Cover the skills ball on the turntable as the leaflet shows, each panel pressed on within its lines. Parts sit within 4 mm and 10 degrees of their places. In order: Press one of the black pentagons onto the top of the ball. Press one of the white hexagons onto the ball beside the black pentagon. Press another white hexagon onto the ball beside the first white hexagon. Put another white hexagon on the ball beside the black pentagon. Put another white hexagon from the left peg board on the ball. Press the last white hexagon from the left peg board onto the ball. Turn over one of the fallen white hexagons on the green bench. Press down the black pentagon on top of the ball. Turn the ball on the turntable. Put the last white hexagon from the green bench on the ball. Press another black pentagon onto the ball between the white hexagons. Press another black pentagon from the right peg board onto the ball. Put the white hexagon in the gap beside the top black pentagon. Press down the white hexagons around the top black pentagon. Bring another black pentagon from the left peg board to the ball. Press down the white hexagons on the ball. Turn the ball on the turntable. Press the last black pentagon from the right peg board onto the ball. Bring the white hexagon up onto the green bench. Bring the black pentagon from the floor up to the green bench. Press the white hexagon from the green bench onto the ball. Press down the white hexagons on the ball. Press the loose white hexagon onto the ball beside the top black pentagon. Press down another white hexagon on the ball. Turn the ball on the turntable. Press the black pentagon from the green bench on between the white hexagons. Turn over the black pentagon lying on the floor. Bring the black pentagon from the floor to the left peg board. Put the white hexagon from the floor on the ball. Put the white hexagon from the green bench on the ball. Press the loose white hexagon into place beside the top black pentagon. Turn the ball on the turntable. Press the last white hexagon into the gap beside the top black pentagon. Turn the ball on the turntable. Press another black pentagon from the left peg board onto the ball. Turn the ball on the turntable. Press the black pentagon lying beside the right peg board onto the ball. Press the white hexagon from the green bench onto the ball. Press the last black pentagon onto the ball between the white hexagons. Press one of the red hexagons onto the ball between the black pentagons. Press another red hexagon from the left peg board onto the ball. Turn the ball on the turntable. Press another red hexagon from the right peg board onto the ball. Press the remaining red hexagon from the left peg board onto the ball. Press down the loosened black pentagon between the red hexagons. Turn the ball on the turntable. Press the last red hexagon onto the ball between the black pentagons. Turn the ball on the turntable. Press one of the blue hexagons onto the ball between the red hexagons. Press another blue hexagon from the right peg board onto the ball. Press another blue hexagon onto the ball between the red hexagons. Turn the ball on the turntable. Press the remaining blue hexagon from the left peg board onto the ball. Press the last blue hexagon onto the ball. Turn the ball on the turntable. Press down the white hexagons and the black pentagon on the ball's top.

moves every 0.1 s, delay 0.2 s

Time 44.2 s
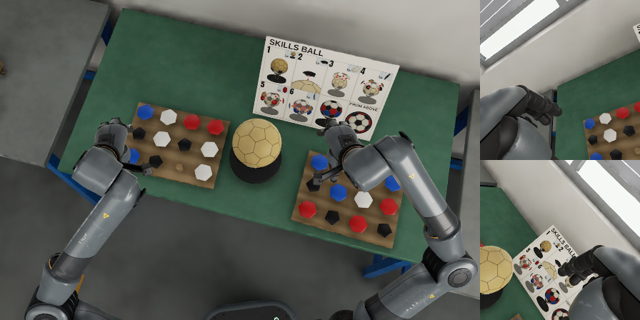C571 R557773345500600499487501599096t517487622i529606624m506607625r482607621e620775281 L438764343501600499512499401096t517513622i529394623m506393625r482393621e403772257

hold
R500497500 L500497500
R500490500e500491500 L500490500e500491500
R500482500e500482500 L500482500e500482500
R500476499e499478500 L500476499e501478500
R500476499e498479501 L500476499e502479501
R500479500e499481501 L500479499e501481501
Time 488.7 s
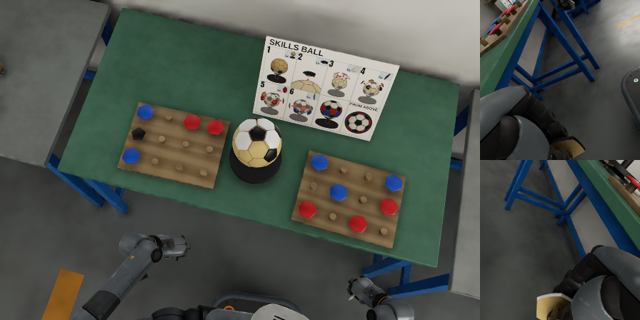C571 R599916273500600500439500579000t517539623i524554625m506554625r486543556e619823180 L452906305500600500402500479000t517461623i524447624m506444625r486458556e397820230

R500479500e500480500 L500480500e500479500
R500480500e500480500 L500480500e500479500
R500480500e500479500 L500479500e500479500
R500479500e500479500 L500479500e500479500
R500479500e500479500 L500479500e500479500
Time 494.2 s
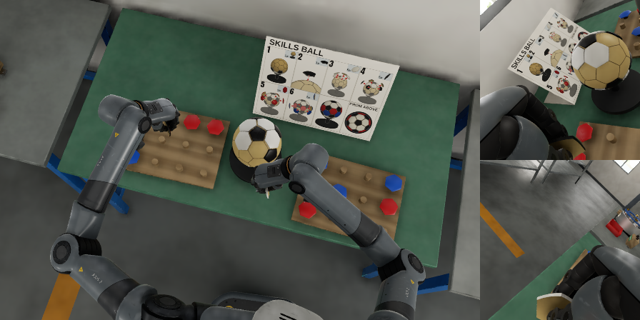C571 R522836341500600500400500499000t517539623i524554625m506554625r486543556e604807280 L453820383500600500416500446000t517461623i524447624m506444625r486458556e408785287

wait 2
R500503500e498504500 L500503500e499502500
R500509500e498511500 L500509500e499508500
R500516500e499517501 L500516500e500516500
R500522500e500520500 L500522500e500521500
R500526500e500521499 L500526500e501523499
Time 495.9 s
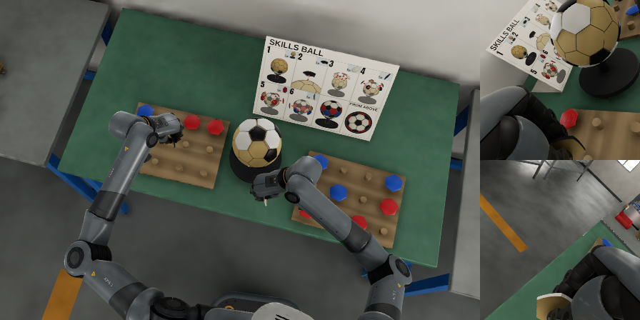C571 R522862342500600500400500500000t517539623i524554625m506554625r486543556e603831279 L452845383500600500416500446000t517461623i524447624m506444625r486458556e408809287

R500516500e500518502 L500516500e500518500
R500511500e500516502 L500511500e499515501
hold
hold
R500500499
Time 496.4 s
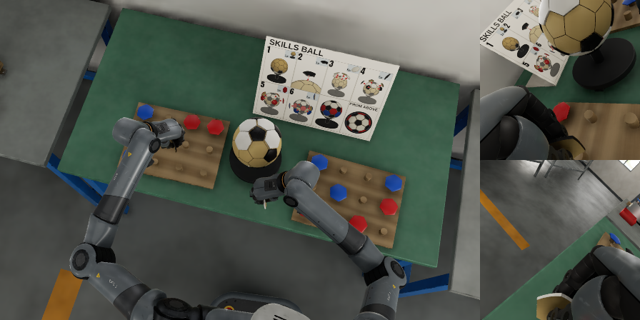C571 R522871342500600500400500500000t517539623i524554625m506554625r486543556e603842280 L452855383500600500416500446000t517461623i524447624m506444625r486458556e408819287

hold
hold
R501503501499500501500
R502505501499500504500
R502508501500500507500
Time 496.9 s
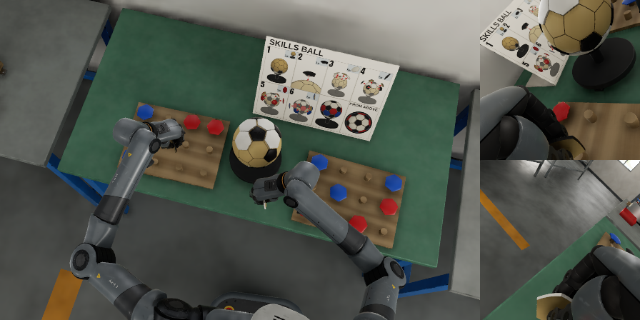C571 R522871341500600500400500500000t517539623i524554625m506554625r486543556e603842280 L452855383500600500416500446000t517461623i524447624m506444625r486458556e408819287

R503511502500500509500
R503513502500500511500
R503515503500500513500
R504516503500500513500
R504516502500500512500
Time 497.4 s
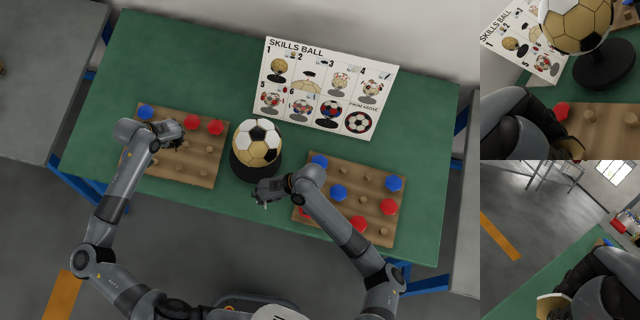C571 R522876342486599500401486500000t517539623i524554625m506554625r486543556e604846275 L452855383500600500416500446000t517461623i524447624m506444625r486458556e408819287

R503513502500500510500
R502510502500500508500
R501507501500500506500
R501504501500500503500
R501502500500500501500
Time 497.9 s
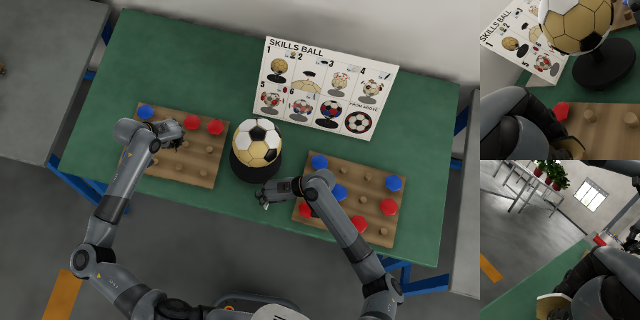C571 R523883344466594499406466500000t517539623i524554625m506554625r486543556e603850269 L453855383500600500416500446000t517461623i524447624m506444625r486458556e408819287

hold
hold
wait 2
R500501500
R500502500
R500502500
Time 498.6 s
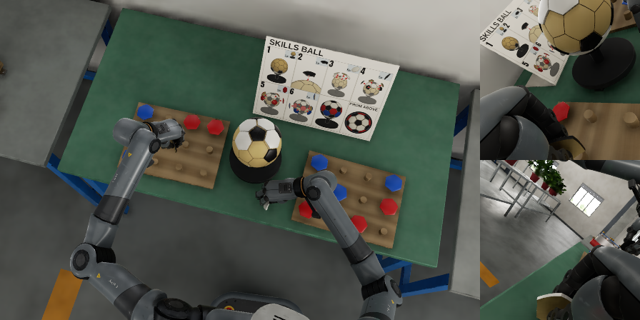C571 R523884344463593500407463500000t517539623i524554625m506554625r486543556e603851269 L452855383500600500416500446000t517461623i524447624m506444625r486458556e408819287

R500502500
R500503500
R500503499
R500502499
R500500500
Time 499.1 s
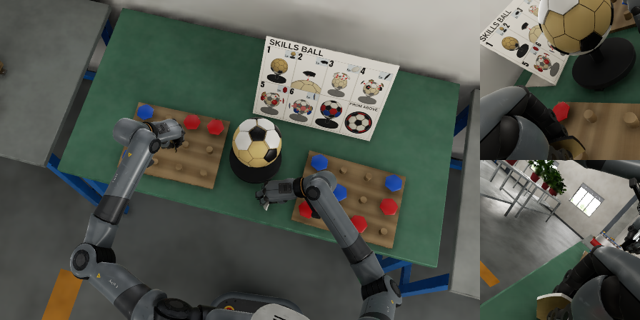C571 R523885344463593500407463499000t517539623i524554625m506554625r486543556e602851269 L452855383500600500416500446000t517461623i524447624m506444625r486458556e408819287

hold
R500500500
hold
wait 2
Rt501506498i500496498m500498499
R501499500t500499500i500499500m500499500
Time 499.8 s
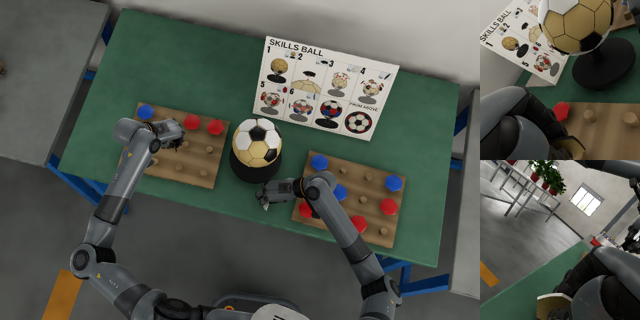C571 R523885344463593499407463499000t517539623i524554625m506554625r486543556e602851269 L452855383500600500416500446000t517461623i524447624m506444625r486458556e408819287

Ri500501500m500501500
R502498499
R503499499t500500499i500501500m500502500
R503500500t500501500m500501500
R503501500t500495500i501507500m500505500r500499501
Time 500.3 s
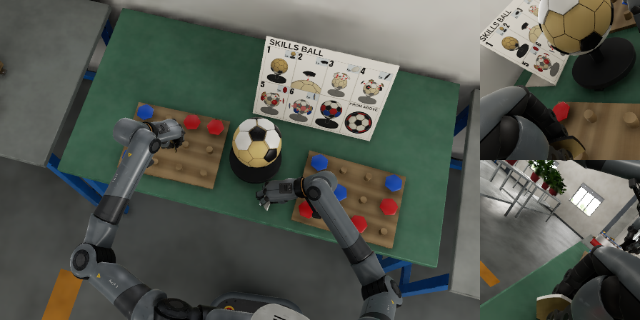C571 R524885344463593500407463500002t517537624i524555625m506555625r486543556e603851268 L452855383500600500416500446000t517461623i524447624m506444625r486458556e408819287

R502501500t500497500i500504500m500502500r500499503
R502501500t500492500i501508500m500507500r500499505
R503501500t500498500i500501500m500502500r500499505
R503501500t500493500i501506499m500507500r500499505
R503501500t500498500i500501499m500502500r500499505
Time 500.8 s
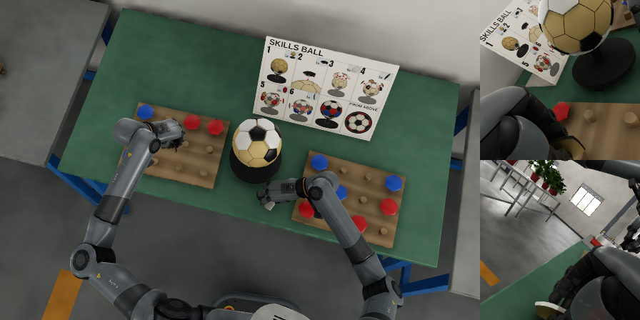C571 R525885344463593500407463500013t516532623i525562625m506561625r487542560e603851268 L452855383500600500416500446000t517461623i524447624m506444625r486458556e408819287

R503501500t500493500i501507500m500507500r500499504
R503500500t500498500i500502500m500502500
R503499500t500493500i501507500m500507500
R503499500t500498500i500502500m500502500r500500501
R503499500t500493500i501507500m500507500
